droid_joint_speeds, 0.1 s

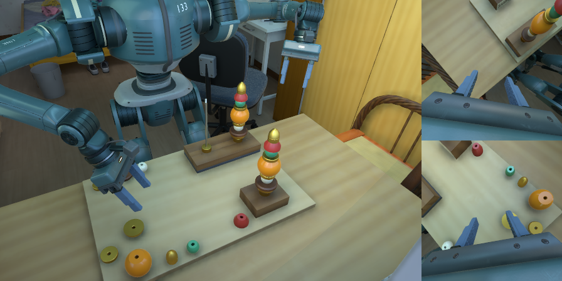R joints 90 62 -103 111 -90 51 -11, 470 -201 880, 24 39 -89, 85 -53 0, 62. L joints 117 110 -107 133 -80 80 -25, 306 357 969, 27 -32 -91, -77 -64 0, 60. Torso joints 361. Base. Camera 958 -255 1404, -71 34 -62, 44 90 0

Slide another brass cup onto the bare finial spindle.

[0.00, -0.15, -0.04, -0.36, -0.05, 0.26, 0.20, 0.44, 0.00, -0.01, 0.00, 0.00, 0.00, 0.00, 0.01, 0.45, -0.001, 0.000, 0.000, 0.00]
